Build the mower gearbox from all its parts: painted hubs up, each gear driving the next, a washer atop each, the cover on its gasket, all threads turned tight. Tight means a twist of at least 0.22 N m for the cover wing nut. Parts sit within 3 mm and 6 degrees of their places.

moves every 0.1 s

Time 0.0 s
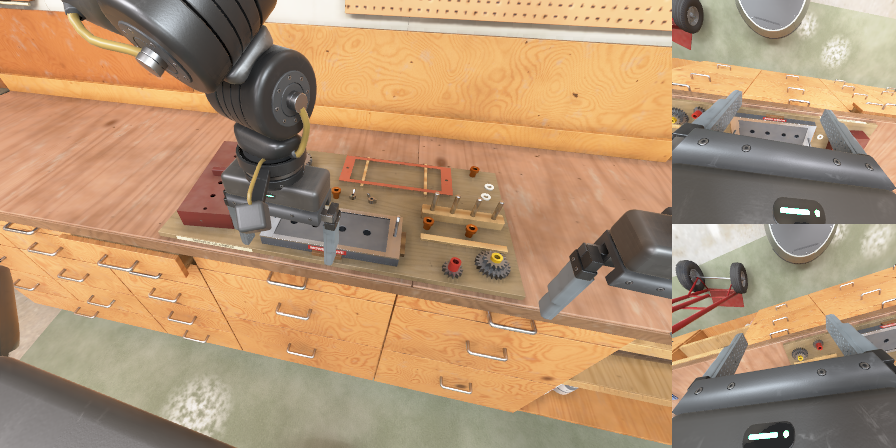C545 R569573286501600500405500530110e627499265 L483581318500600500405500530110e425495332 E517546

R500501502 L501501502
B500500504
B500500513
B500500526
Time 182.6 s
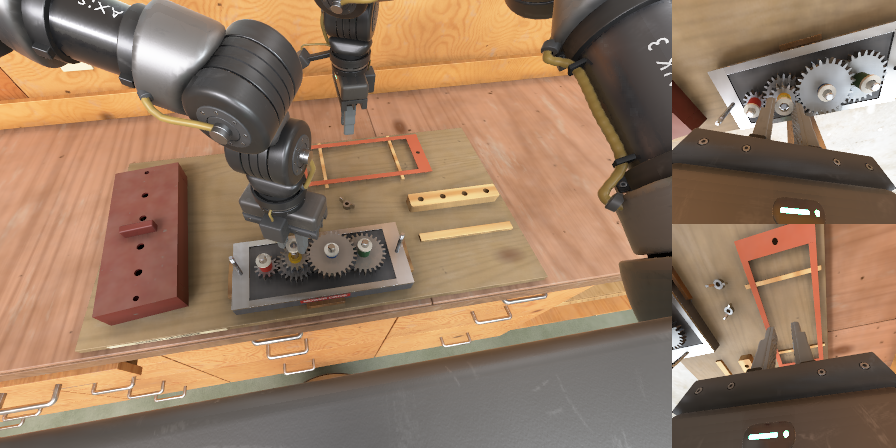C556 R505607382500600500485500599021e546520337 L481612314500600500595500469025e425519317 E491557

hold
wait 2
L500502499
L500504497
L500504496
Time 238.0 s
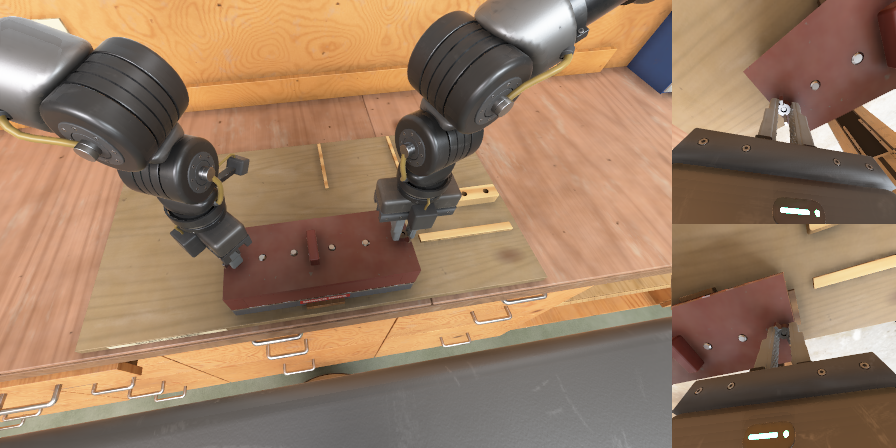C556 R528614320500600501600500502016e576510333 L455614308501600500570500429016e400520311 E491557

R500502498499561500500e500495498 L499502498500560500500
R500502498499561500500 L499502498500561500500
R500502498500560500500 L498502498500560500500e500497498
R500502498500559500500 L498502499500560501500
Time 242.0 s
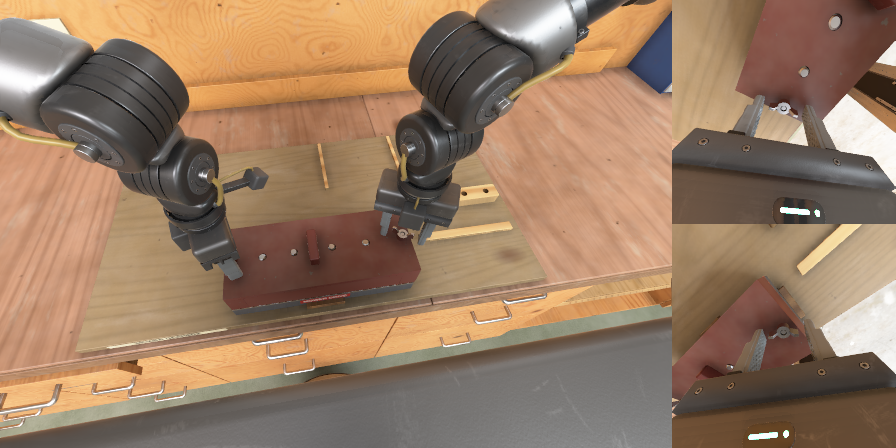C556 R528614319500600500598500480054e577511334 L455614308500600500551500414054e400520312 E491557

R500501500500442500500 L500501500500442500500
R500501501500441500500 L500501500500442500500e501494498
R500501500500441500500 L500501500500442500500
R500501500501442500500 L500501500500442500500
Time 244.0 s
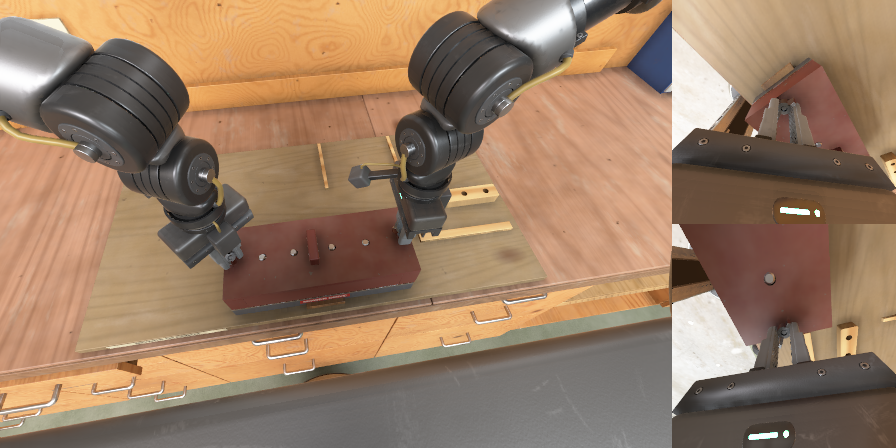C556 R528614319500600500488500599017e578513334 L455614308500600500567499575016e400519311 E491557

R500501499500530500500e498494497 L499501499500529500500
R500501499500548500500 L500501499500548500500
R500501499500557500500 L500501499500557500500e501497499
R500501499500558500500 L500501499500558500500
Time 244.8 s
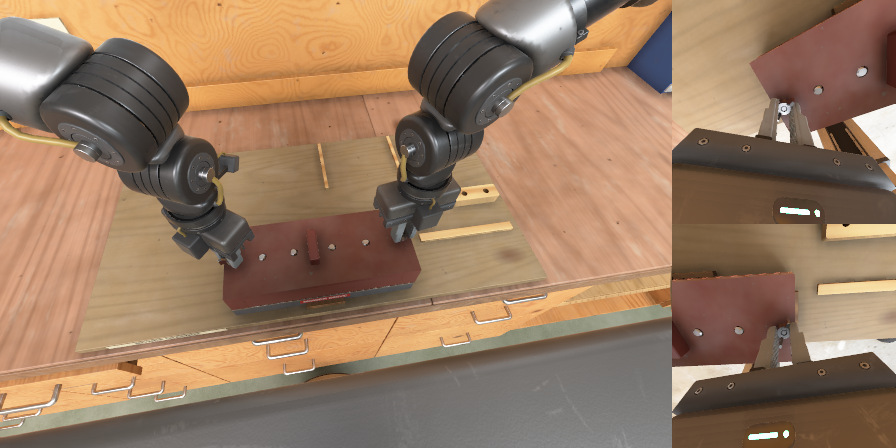C556 R528614319500600500598500522016e577511333 L455614308500600500581500442016e400520311 E491557

R500501499500560500500 L500501499500559500500
R500501499500559500500e499494497 L500501499500558500500
R500501499500559500500 L500501499500559500500
R500501499500559500500 L500501499500559500500e500497499
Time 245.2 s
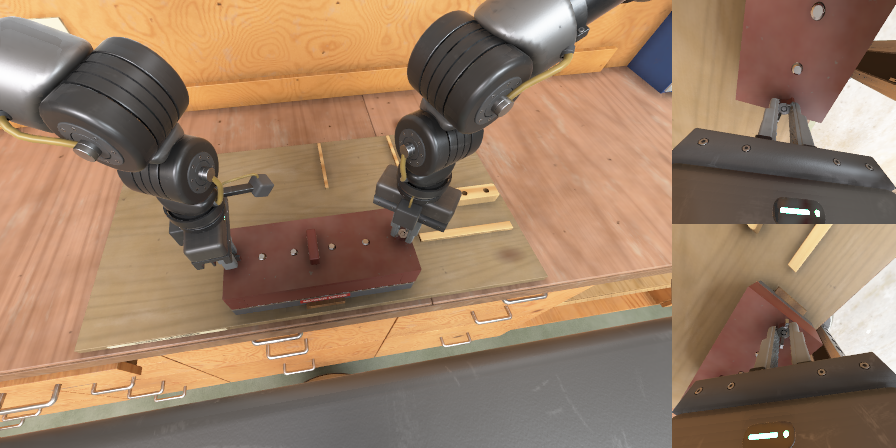C556 R528614319500600500583500444016e576510333 L455614308500600500514500401016e400520312 E491557

R500501499500559500500 L500501499500558500500
R500501499500560500500e499494498 L500501499500559500500
R500501499500559500500 L500501499500558500500
R501501499500559500500e500494497 L500501499500558500500e500497499
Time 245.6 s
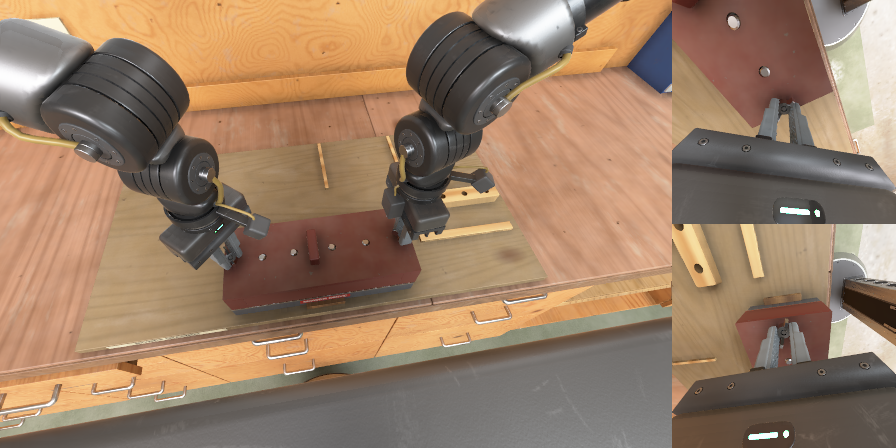C556 R528614319500600500515500401016e575509333 L455614308500600500438500421016e400520312 E491557

R501501499500559500500 L500501499500558500500
R501501499500559500500 L500501499500559500500
R501501499500559500500e499495498 L500501499500559500500e499498499
R501501499500551500500 L500501499500550500500
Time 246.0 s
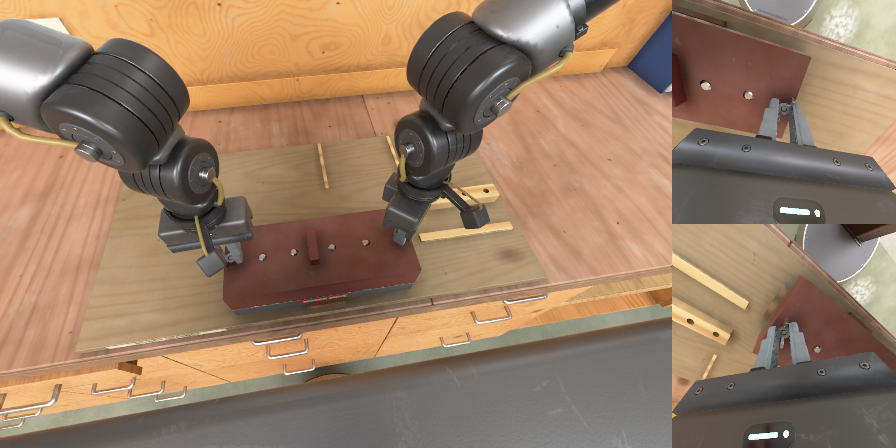C556 R528614319500600500438500421016e575508332 L455614308500600500400500491016e400521312 E491557

R500501499500530500500 L500501499500529500500
L500501499500510500500
hold
hold
R500501499500500500538 L500501499500500500538
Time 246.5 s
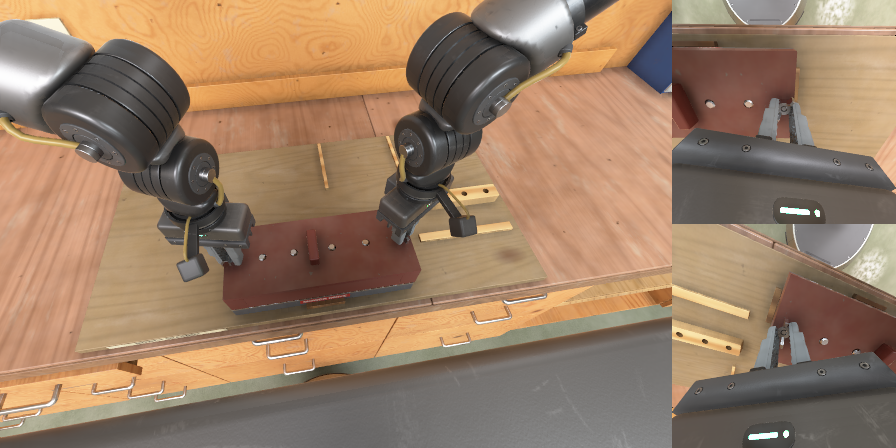C556 R528614319500600500426500433016e575508332 L455614308500600500400500507016e400521312 E491557

hold
hold
R500501499
hold
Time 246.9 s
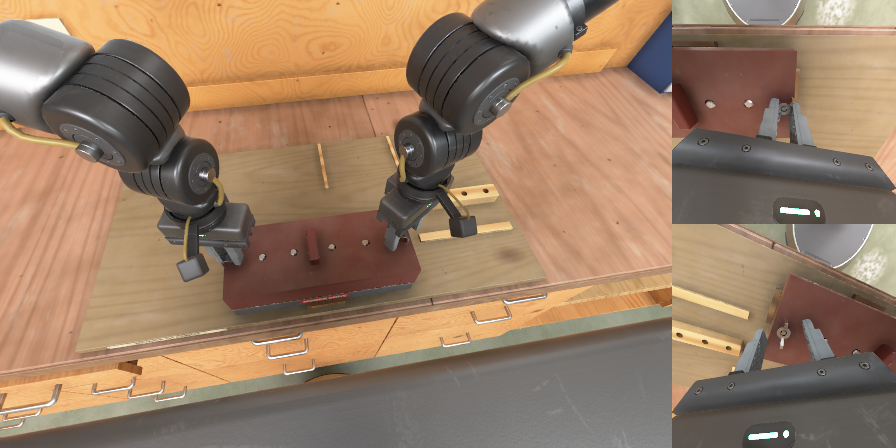C556 R528614319500600500426500433054e575508332 L455614308500600500400500507016e400521312 E491557

hold
hold
hold
hold
hold
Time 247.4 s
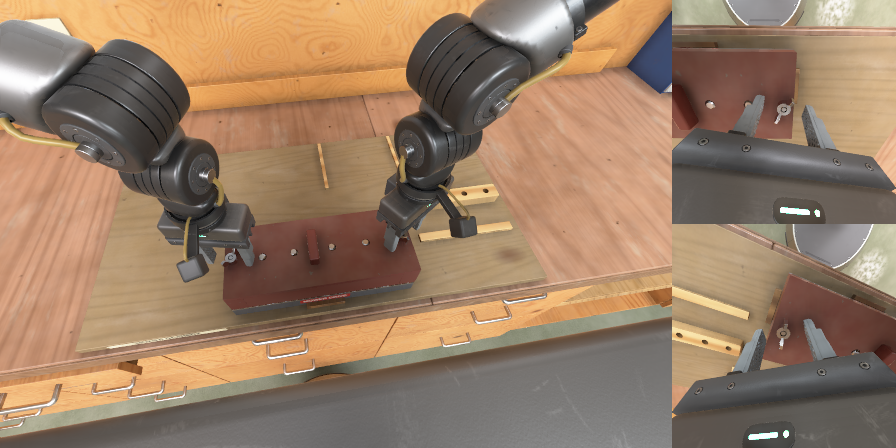C556 R528614319500600500426500433054e575508333 L455614308500600500400500507054e400521312 E491557

R500501500500491500500 L500501500500491500500
R500501500500470500500e502497498 L500501500500470500500
R500501500500451500500 L500501500500451500500
R500501500500442500500 L500501500500442500500e500494498
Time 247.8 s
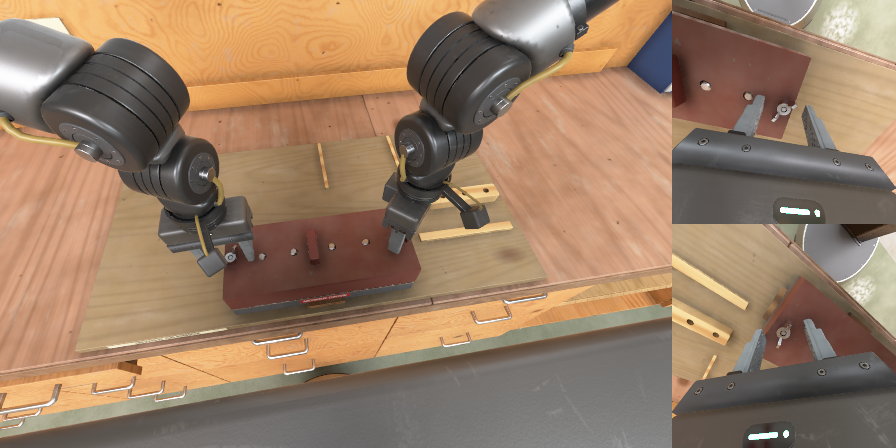C556 R528614319500600500454500411054e575508332 L455614308500600500404500471054e400521312 E491557

R500501500500440500500 L500501499500440500500
R500501500500440500500e502499500 L500501499500440500500
R500501500500439500500 L500501499500440500500
R500501500500440500500 L500501500500440500500
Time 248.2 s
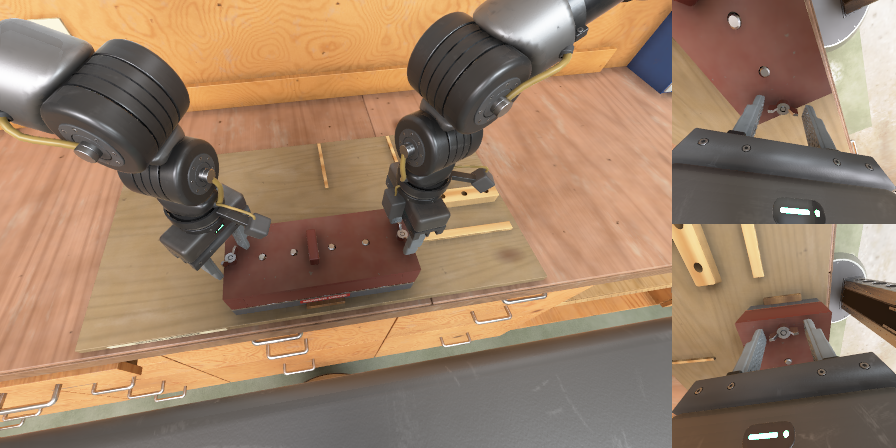C556 R528614319500600500536500407054e576509333 L455614308500600500457500410054e400520312 E491557

R500502499500440500500e501500499 L500502500500440500500e500497499
R501502500500440500500 L500502500500440500500
R500501500500440500500 L500501500500440500500
R500501500500440500500e501499500 L500501500500440500500e500496498
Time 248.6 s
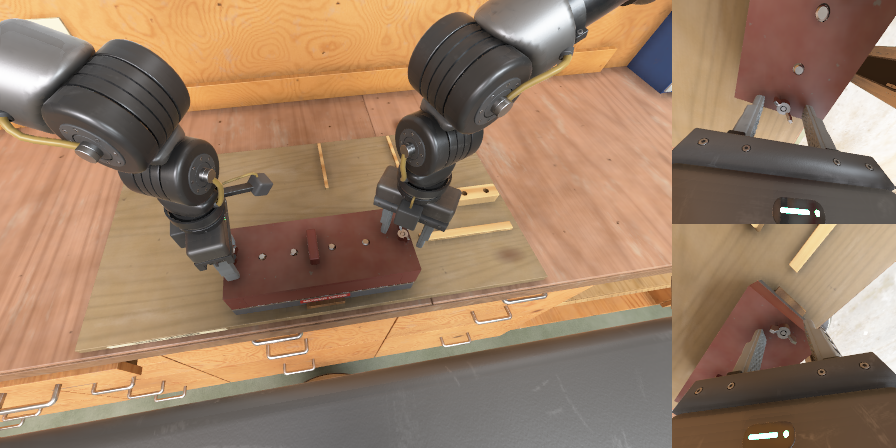C556 R528614319500600500593500464054e577511334 L455614308500600500538500408054e400520312 E491557

R500501500501440500500 L500501500500440500500
R500501500501440500500 L500501500500440500500
R500501499500440500500 L500501500500439500500
R500501500500440500500e501499499 L500501500500440500500e500495498
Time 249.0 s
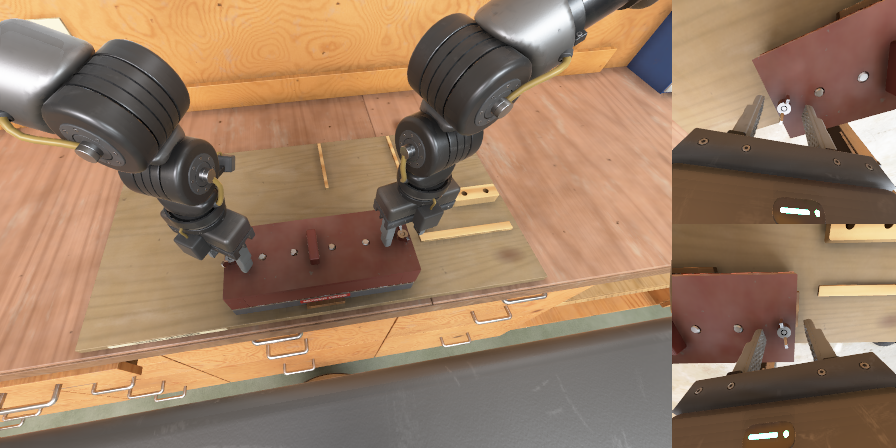C556 R528614319500600500589500545054e577512334 L455614308500600500594500467054e400520312 E491557

R500501500500440500500 L500501500500440500500
R500501500500440500500 L500501499500440500500
R500501499500440500500e501500499 L500501499500440500500
R500501500500440500500 L500501500500440500500
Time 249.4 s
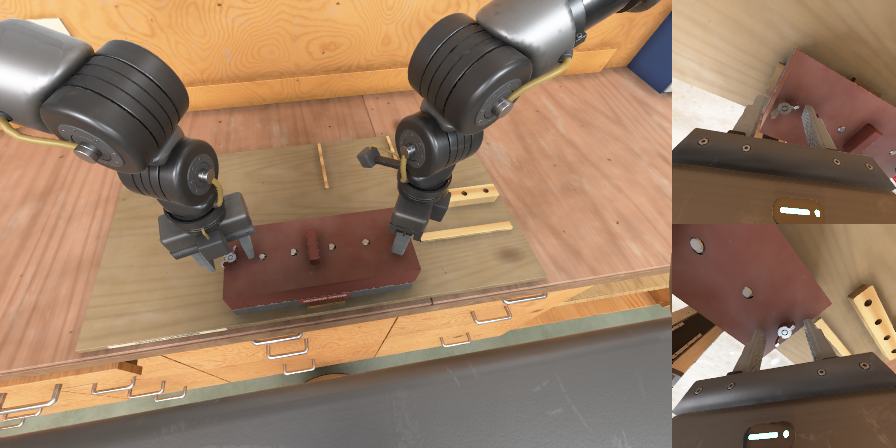C556 R528614319500600500527500596054e577513334 L455614308501600500588499547054e400520312 E491557

R500501500500440500500 L500501500500440500500e501494498
R500501500500439500500 L500501500500439500500
R500501500500440500500e500499499 L500501500500440500500
R500501500500440500500 L500501500500440500500
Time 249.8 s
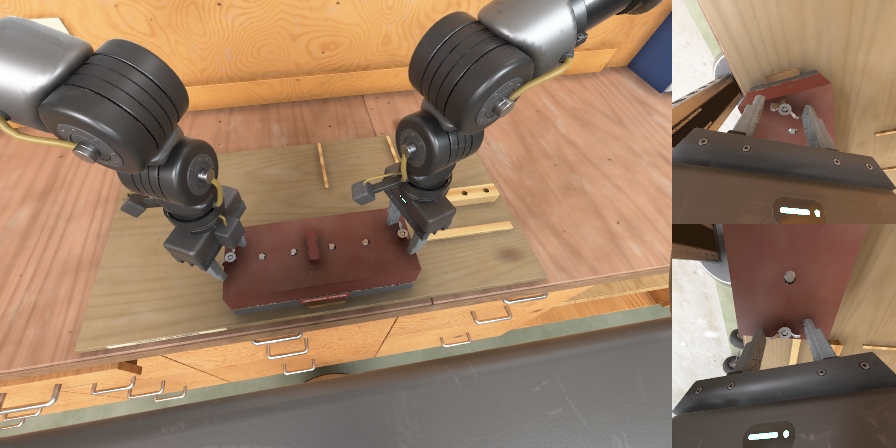C556 R528614319500600500446500584054e578513334 L455614308500600500524499597054e400519311 E491557

R500501500500440500500 L500501500499440500500
R500501500500440500500e501500500 L500501500499440500500e500496498
R500501500500440500500 L500501500500440500500
R500501500500440500500 L500501500500439500500
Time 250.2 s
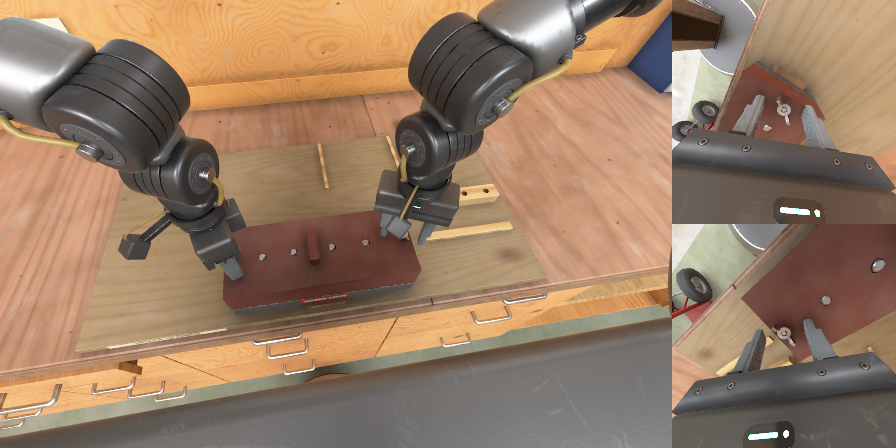C556 R528614319500600500401500517054e578514335 L455614308500600500444500583054e401519311 E491557

R500501499500449500500 L500501499500449500500
R500501500500470500500e499496498 L500501500500470500500
R500501500 L500501500
hold
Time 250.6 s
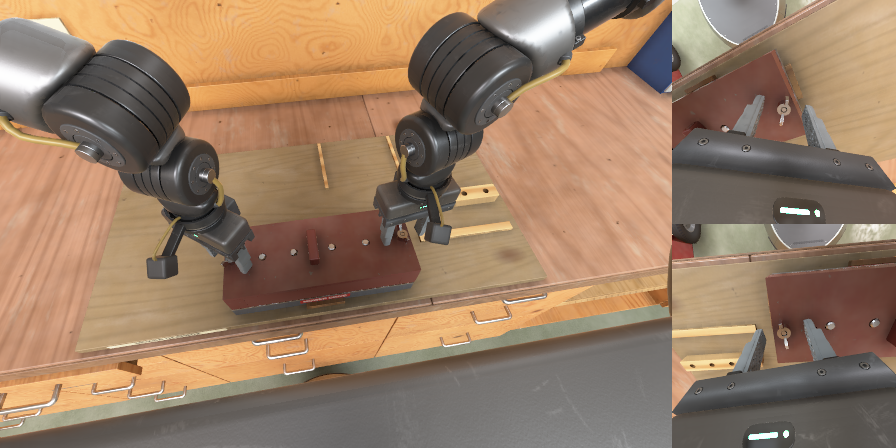C556 R528614319500600500405500469054e578515335 L455614308500600500412500547054e400519312 E491557

R500501499500500500460 L500501500500500500460
R500501500501500500460 L500501500500500500460
R500501500501500500460 L500501500500500500460
R500501500500501500463 L500501499500501500460
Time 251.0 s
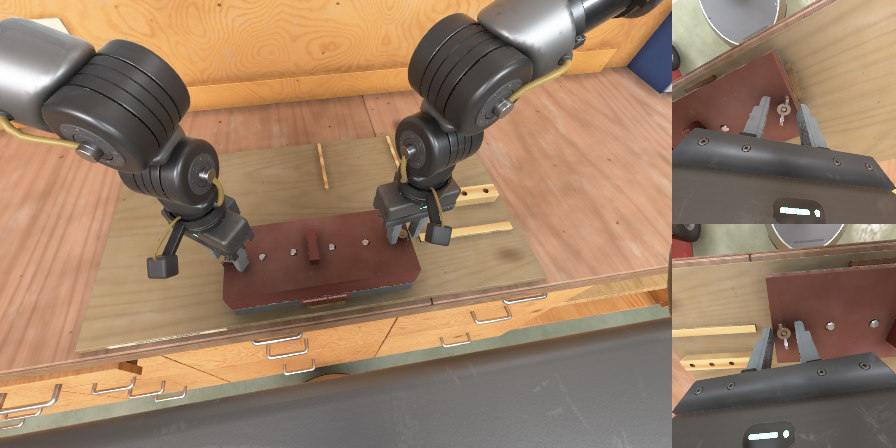C556 R528614319500600501405500469023e578514335 L455614308500600500412500547032e400519312 E491557

L500501499500501500468
L500501500
hold
hold
R500501500500508500500 L500501500500508500500
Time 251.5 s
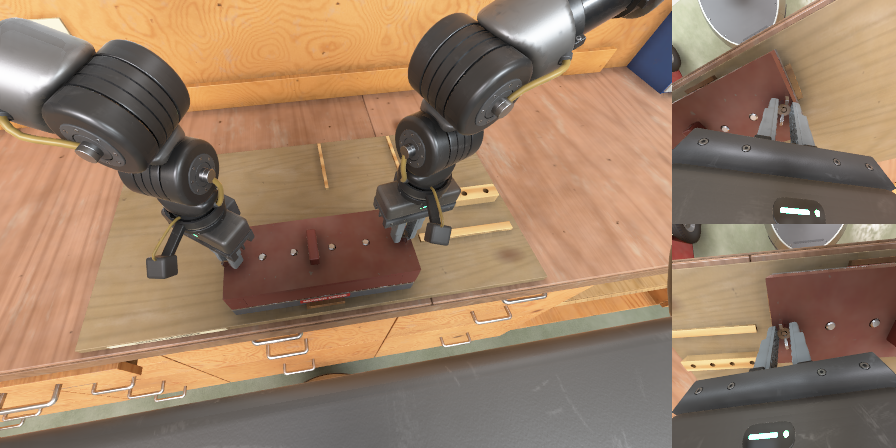C556 R528614319500600500405500470017e578515335 L455614308500600500412500548017e400519312 E491557

R500501500500530500500 L500501500500530500500e501495498
R500501500500549500500 L500501500500549500500
R500501500500558500500 L500501500500558500500
R500501500500560500500e499495498 L500501500500560500500e500498499
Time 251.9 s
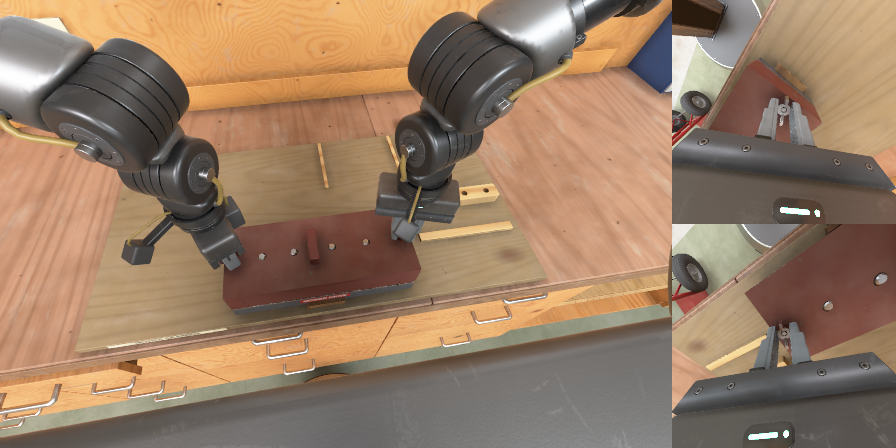C556 R528614319500600500403500525017e578514335 L455614308500600500451500587017e400519311 E491557

R500501500500561500500 L501501499500561500500
R500501500500561500500 L501501499500561500500
R501501500500560500500e499494498 L501501499500561500500e500498499
R501501499500560500500 L501501499500560500500
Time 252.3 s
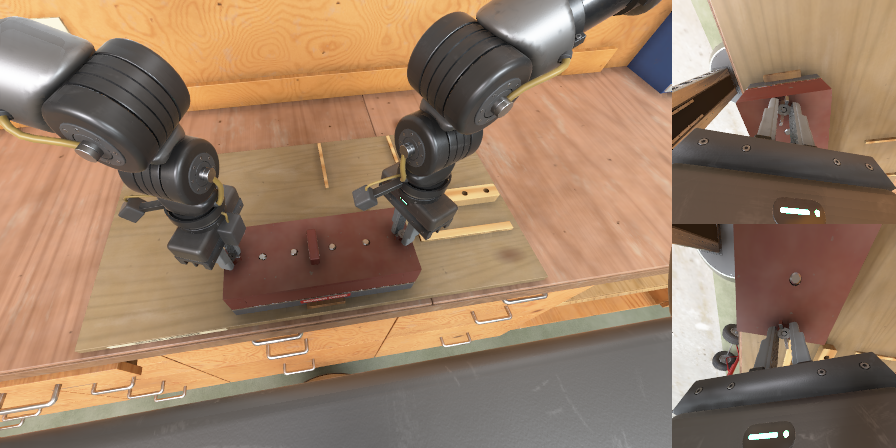C556 R528614319500600500455500589017e578513334 L455614308500600500533500594017e401519311 E491557

R501501499500560500500 L501501499500560500500
R501501499500560500500e499495498 L500501499500560500500e499498499
R501501499500560500500 L500501498500560500500
R501501499500560500500 L500501498500560500500
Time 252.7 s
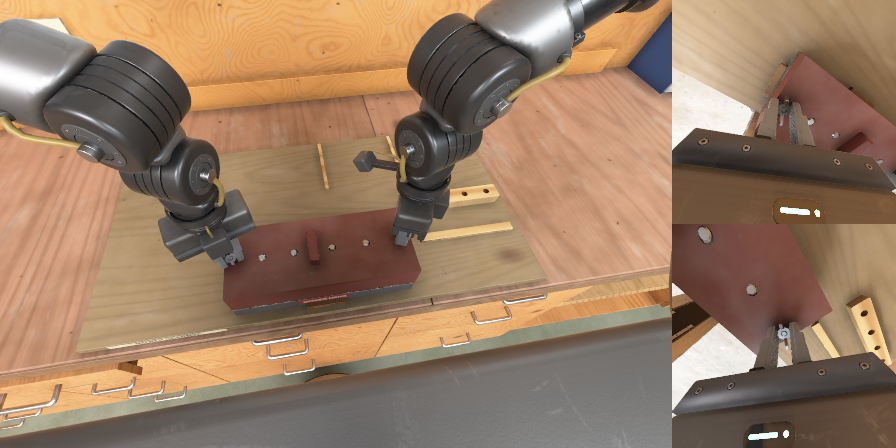C556 R528614319500600500535500594017e577513334 L455614308500600500592500539017e400520311 E491557

R501501499500561500500e499494497 L500501498500561500500e499498498
R501501498500560500500 L500501498500561500500
R501501498500560500500 L500501498500560500500
R501501498500560500500e498495498 L500501498500560500500e499498499
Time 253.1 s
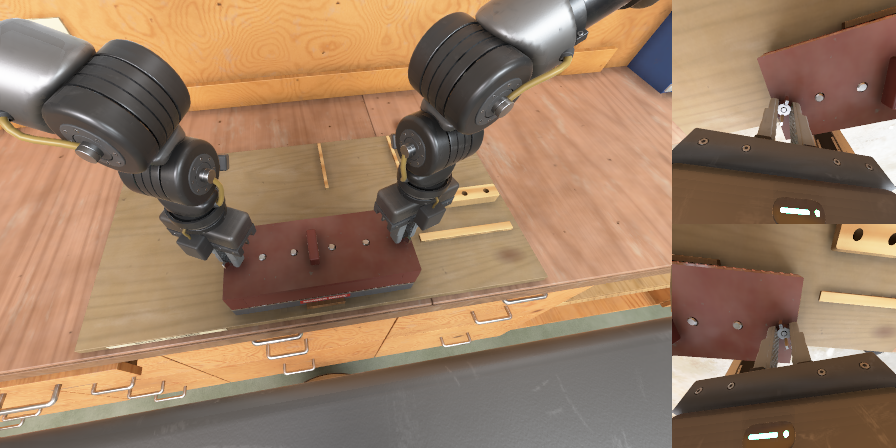C556 R528614319500600500593500536017e577511333 L455614308501600501591500458017e400520311 E491557

R500501498500560500500 L499501498500560500500
R500501498500560500500 L499501498500560500500
R500501498499560500500e499495497 L499501498500560501500e500498499
R500501498499560500500 L499501499500560501500
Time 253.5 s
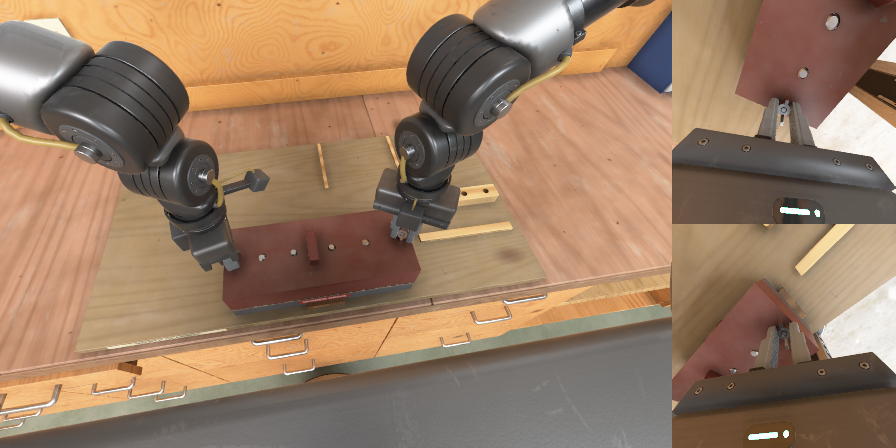C556 R528614319500600501589500455017e576510333 L455614308501600500529500404017e400520311 E491557

R500501498500560500500 L499501499500560501500
R500501498500560500500e499495498 L499501499500560500500e499497499
R499501498500560501500 L499501499500560500500
R499501498500561501500e499494497 L499501499500561500500
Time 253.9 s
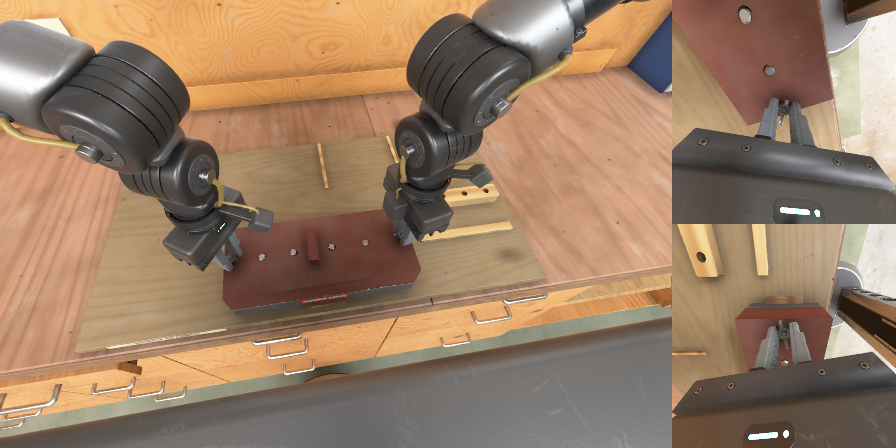C556 R528614319500600501526500403017e575509333 L455614308501600500448500414017e400520312 E491557

R499501499500560501500 L499501499500560500500
R499501499500560500500 L499501500500560500500
R499501499500560500500e499495498 L499501500500560500500e501496499
R499501499500552500500 L499501500500551500500
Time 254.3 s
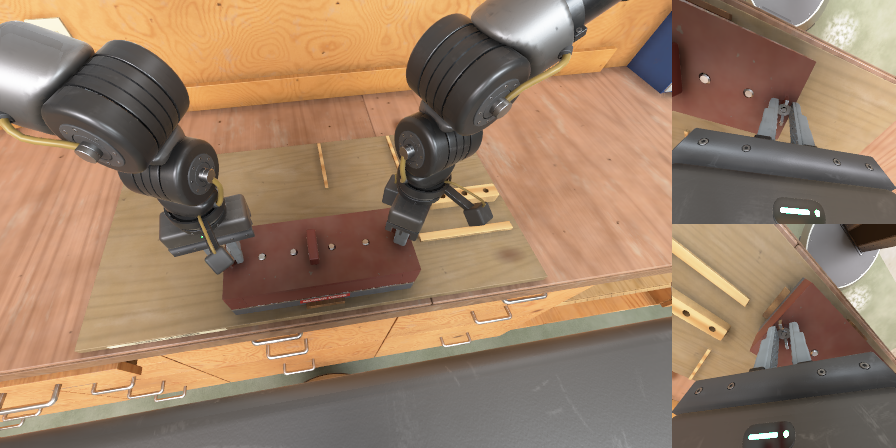C556 R528614319501600501446501416017e575508333 L455614308501600500402501481017e399521312 E491557

R499501499500530501500 L500501500501530500500
hold
hold
L500501500500500500500
hold
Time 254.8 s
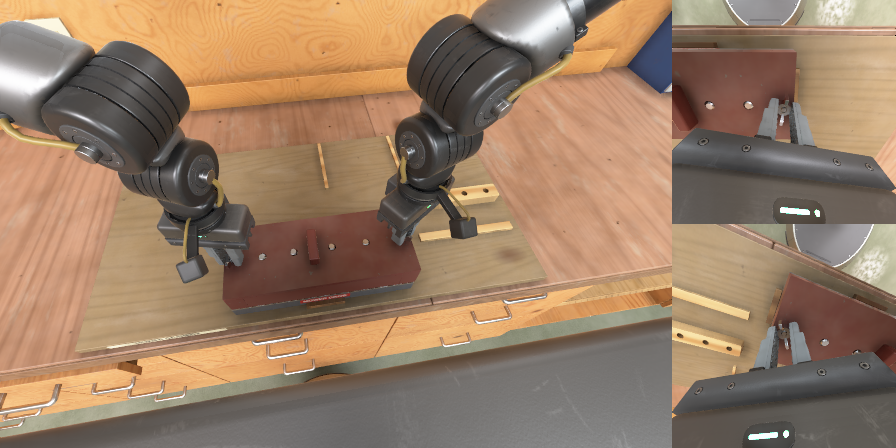C556 R528614319500600501425501433017e575508333 L455614308501600500400501507017e400521312 E491557

R499501500499500500537 L500501500500500500537
hold
hold
hold
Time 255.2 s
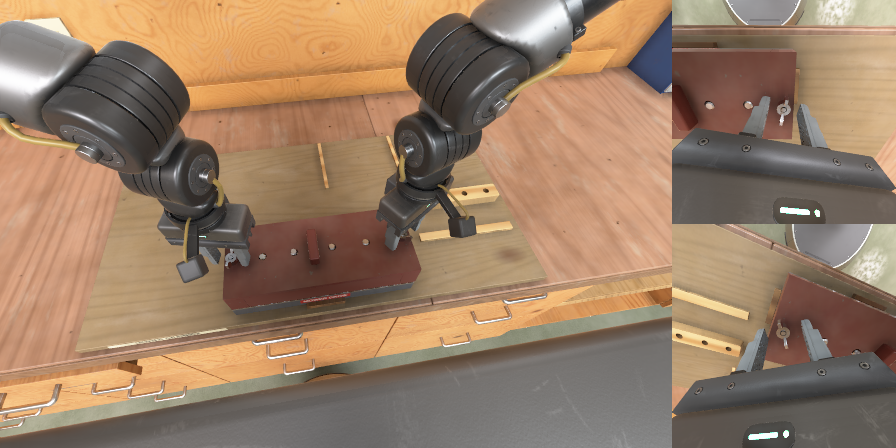C556 R528614319500600500425500433054e575508333 L455614308501600500400501507046e400521312 E491557

hold
hold
R501501499500498500500 L500501499500498500500
R500501499500481500500e500496498 L500501500500481500500
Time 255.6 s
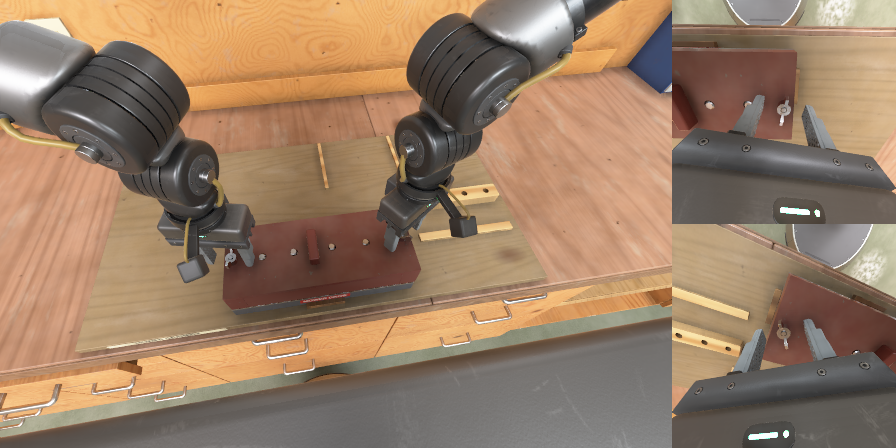C556 R528614319500600500428500431054e575508333 L455614308501600500400501504054e400521312 E491557

R500501500500459500500 L500501500500459500500
R500501500501445500500 L500501500500445500500
R500501500500440500500e502500500 L500501500500440500500e500496499
R500502500500440500500 L500501500500440500500
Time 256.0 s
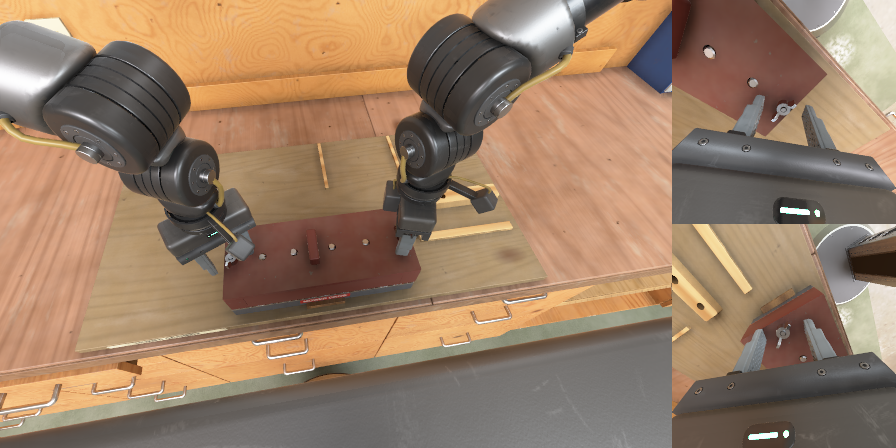C556 R528614319500600500494500400054e575509333 L455614308500600500424500435054e400521312 E491557

R500501500500440500500 L500501500500441500500
R500501500500440500500e501499499 L500501499500440500500e499497498
R500501500500440500500 L500501500500439500500
R500501500500440500500 L500501500500440500500
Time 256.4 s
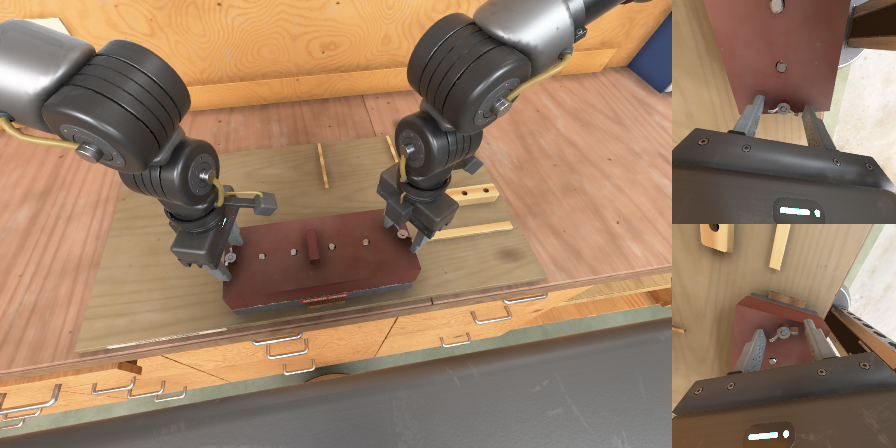C556 R528614319500600500570500429054e576510333 L455614308500600500498500400054e400520312 E491557

R500501499500440500500e501499500 L500501500500440500500e499495498
R500501500501440500500 L500501500500440500500
R500501500501439500500 L500501500500439500500
R500501500500440500500e502500500 L500501499500440500500e499496499
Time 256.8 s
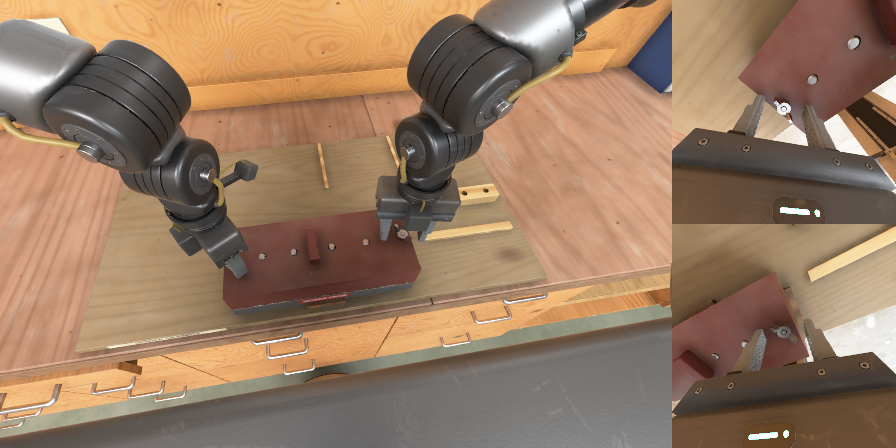C556 R528614319500600500600500505054e576511334 L455614308500600500573500431054e400520312 E491557

R500501500500440500500 L500501500500440500500
R500501500500440500500 L500501500500440500500
R500501500500440500500e501500499 L500501500500440500500e500496498
R500501500500440500500 L500501500500440500500
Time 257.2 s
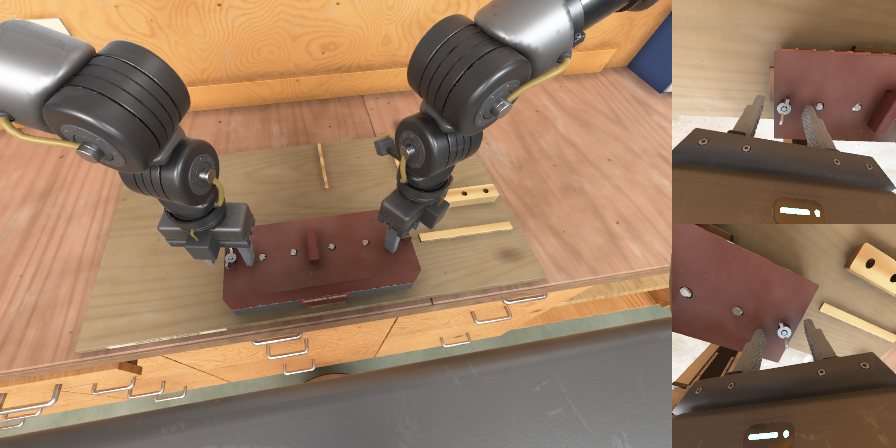C556 R528614319500600500564500577054e577512334 L455614308500600500600500507054e400520312 E491557

R500501500500440500500 L500501499500440500500
R500501499500439500500e500500499 L500501499500439500500
R500501500500440500500 L500501500500440500500
R500501500500440500500 L500501500500440500500e501494498
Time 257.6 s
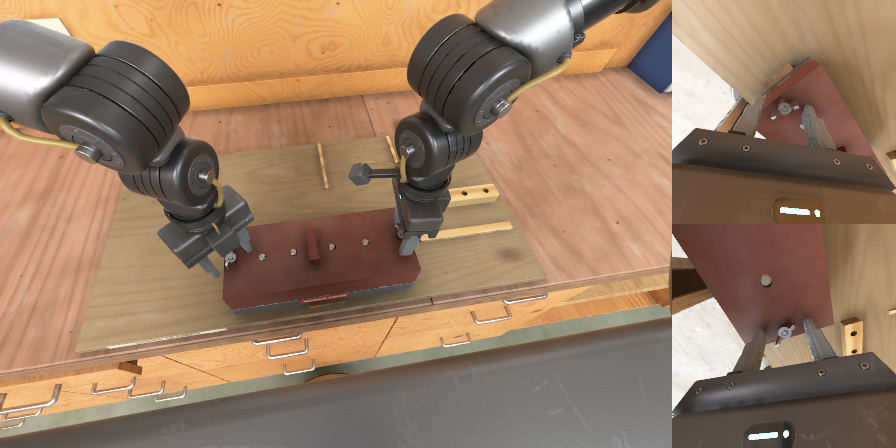C556 R528614319500600500486500599054e577513334 L455614308501600500561499579054e400520312 E491557

R500501500500440500500 L500501500500440500500
R500501500500439500500e501499500 L500500500500440500500
R501501500500439500500 L500500500500440500500
R500501500500440500500 L500501500500439500500
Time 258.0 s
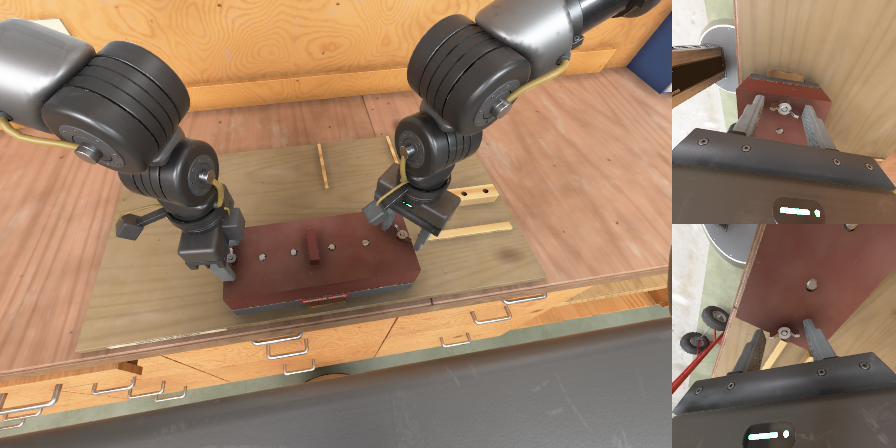C556 R528614319500600500416500555054e578514335 L455614308500600500482500598054e400519312 E491557

R500502499500440500500e501500499 L500501500499440500500e500497498
R500501500500440500500 L500501500500440500500
R500501500500442500500 L500501500500441500500
R500501500500459500500 L500501499500458500500
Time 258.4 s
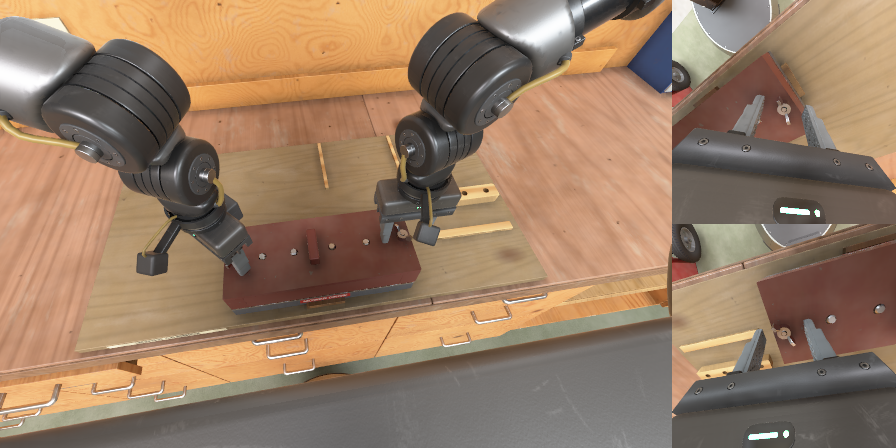C556 R528614319500600500402500478054e579515335 L455614308500600500416500555054e401519312 E491557

R500501500500481500500 L500501500500481500500
R500501500
R500501500500500500460 L500501500500500500460
R500501500500501500460 L500501500500501500460
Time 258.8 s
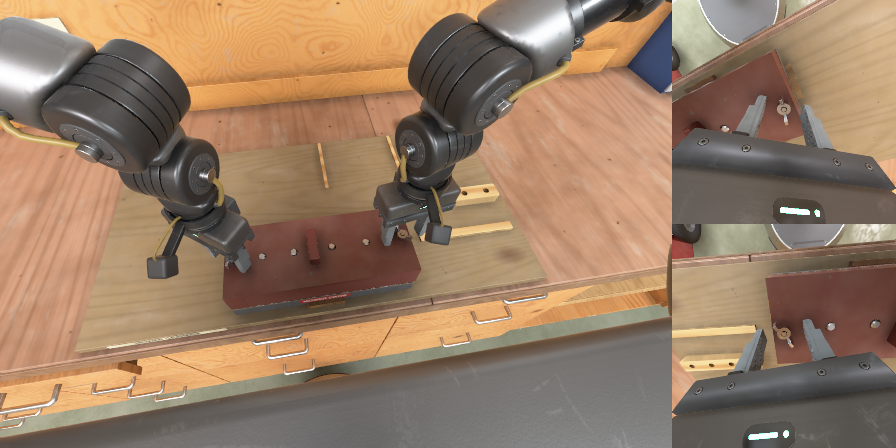C556 R528614319500600500405500470045e579516335 L455614308500600500412500547042e401519312 E491557

R500501500500500500460 L500501500500501500460
R500501500500500500463 L500501500500500500465
hold
hold
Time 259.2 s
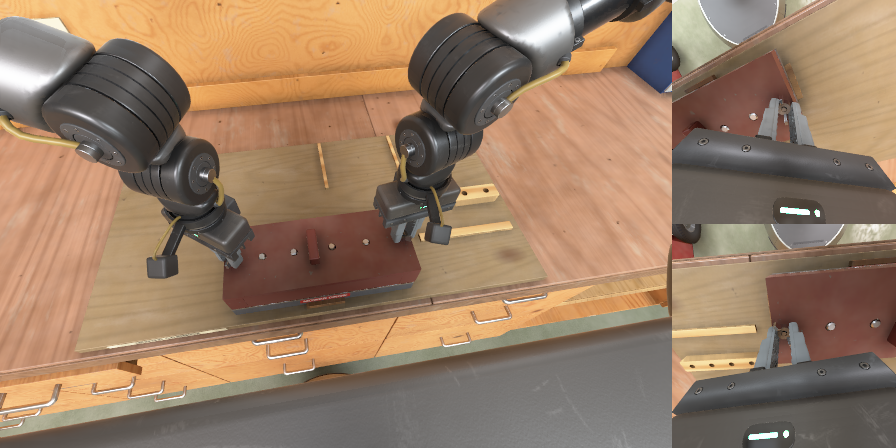C556 R528614319500600500405500470016e579516335 L455614308500600500412500547016e401519312 E491557

hold
hold
R500501500501521500500e498493498 L500501500500521500500e500495498
R500501500500541500500 L500501500500542500500
R500501500500552500500 L500501499500553500500
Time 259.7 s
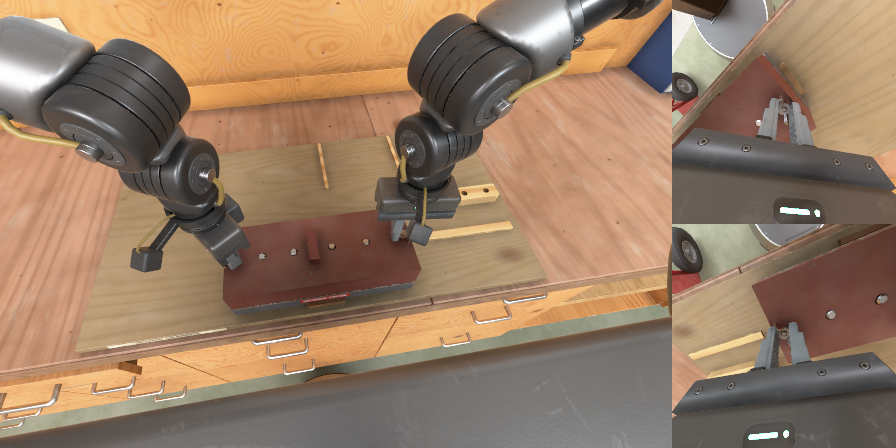C556 R528614319500600500400500505016e578515335 L455614308500600500435500576016e401519312 E491557

R500501500500552500500e499495498 L500501499500553500500
R500501500500554500500 L500501499500554500500
R500501500500554500500 L500501499500554500500e500496499
R500501499500553500500 L500501499500553500500
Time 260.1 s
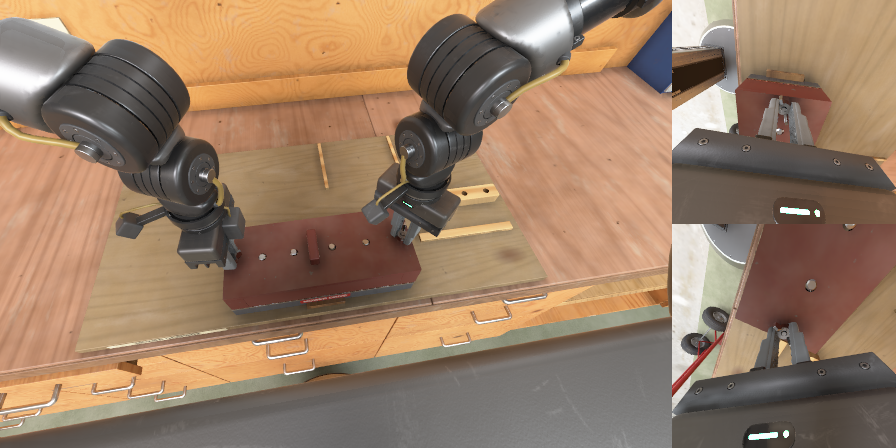C556 R528614319500600500430500571016e578514335 L455614308500600500503500600016e400519311 E491557

R501501499500553500500e498493497 L500501499500554500500
R501501499500553500500 L500501499500554500500
R501501499500553500500 L500501499500554500500
R501501499500553500500 L500501499500554500500e500498499
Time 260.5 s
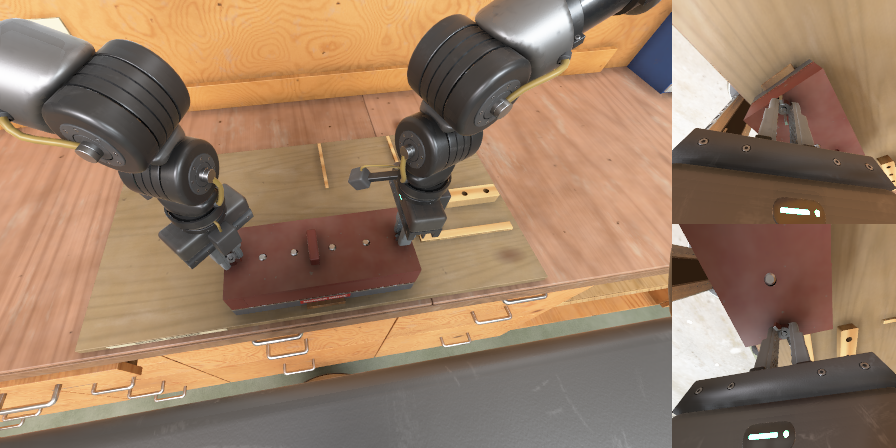C556 R528614319500600500496500600016e578513334 L455614308500600500570500571016e400520311 E491557

R501501499500553500500 L500501499500554500500
R501501499500553500500e498494497 L500501499500553500500
R501501499500551500500 L500501498500551500500
R501501499500539500500 L500501498500539500500
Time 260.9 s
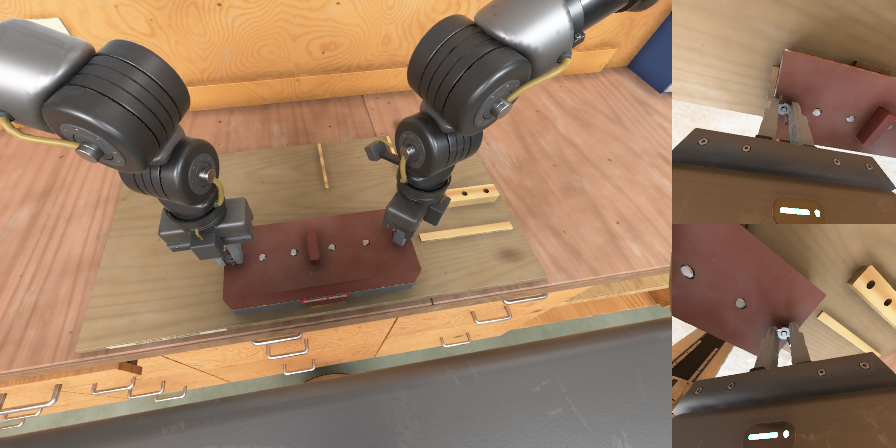C556 R528614319500600500562500578016e577512334 L455614308501600500600499507016e400520311 E491557

R501501499500526500500 L500501498500527500500e500497499
R501501499500518500500 L500501498500519500500
R501501499500517500500 L500501498500517500500
R501501498500517500500 L500501498500516500500
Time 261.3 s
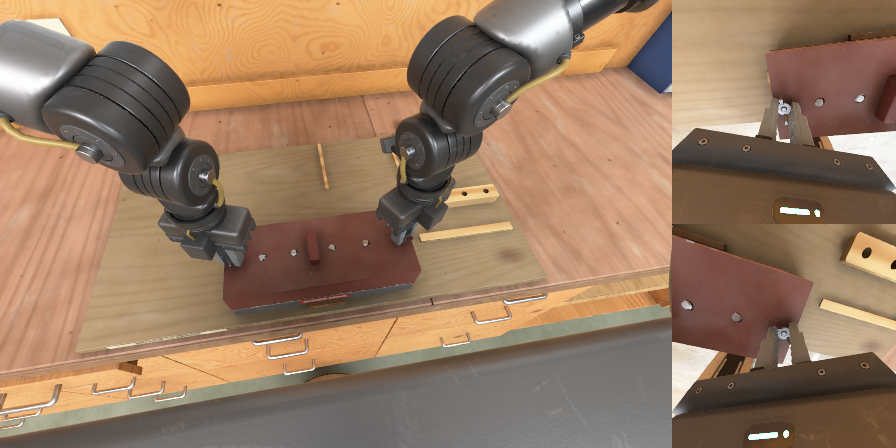C556 R528615319500600500581500559016e577512334 L455614308501600501598499480016e400520312 E491557

R500501498500517500500 L500501498500516500500
R500501498500516500500e499495498 L500501498500516500500
R500501498500516500500 L500501498500516500500
R500501498500516500500 L500501498500517501500
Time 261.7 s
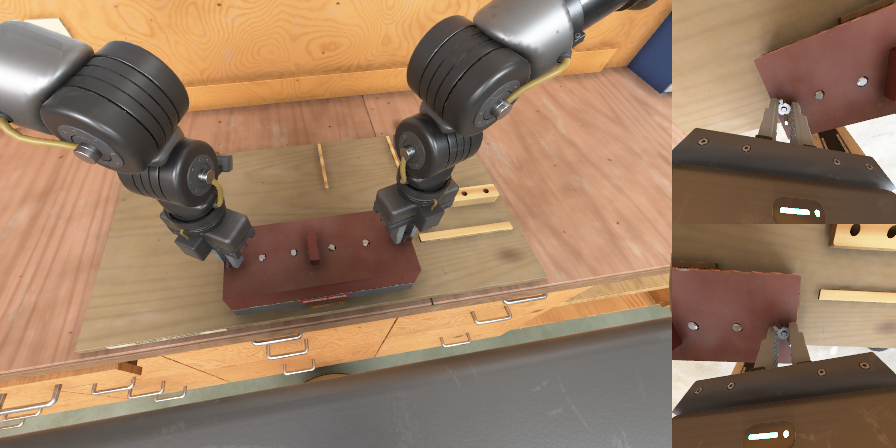C556 R528614319500600501592500538016e577512334 L455614308501600501591499458016e400520311 E491557

R500501498499517500500 L499501498499517501500e501495499
R500501498499517500500 L499501498499516500500
R500501498500516500500 L499501499500516500500
R500501498500516500500 L499501499500516500500
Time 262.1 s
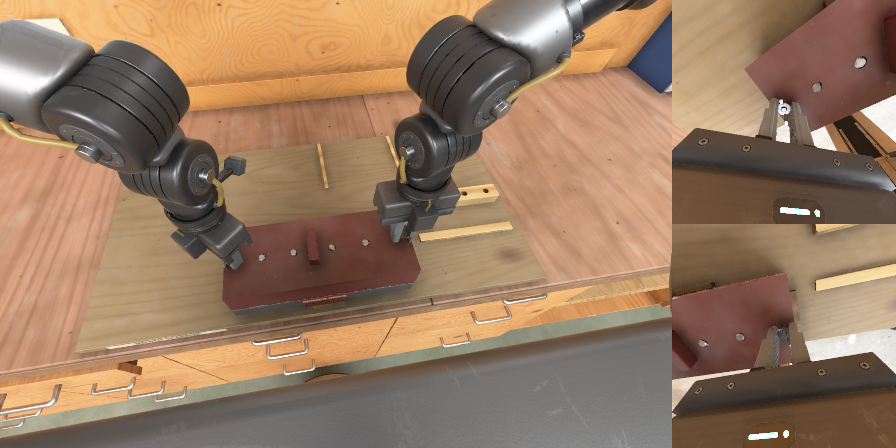C556 R528614319500600501599500516016e576512334 L455614308501600500579500438016e400520311 E491557

R500501498500516500500 L499501499500516500500
R500501498499517500500e500495498 L499501499500516500500
R500501498499516500500 L499501499500516500500
R500501498500516500500 L499501499500516500500
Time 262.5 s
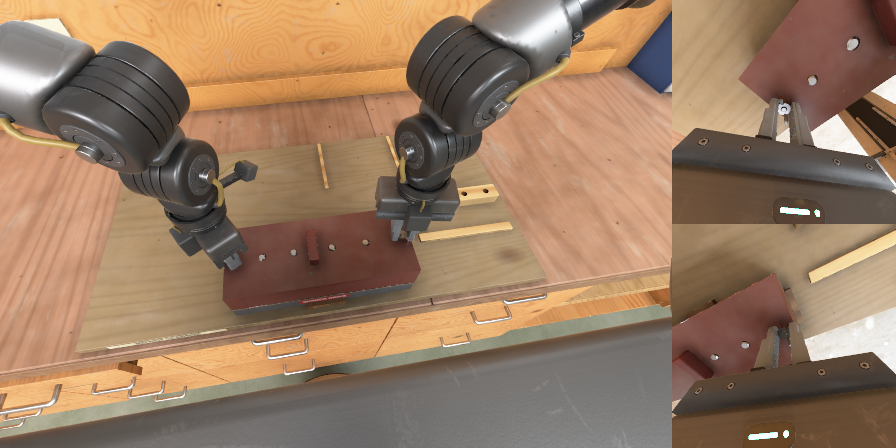C556 R528615319500600500600500493016e576511334 L455614308501600500563500422016e400520312 E491557

R500501498500517500500 L499501499500517500500
R500501498500517500500 L499501499500517500500
R500501498499517500500 L499501499500516501500
R500501498499516500500 L499501499500516501500e502495499
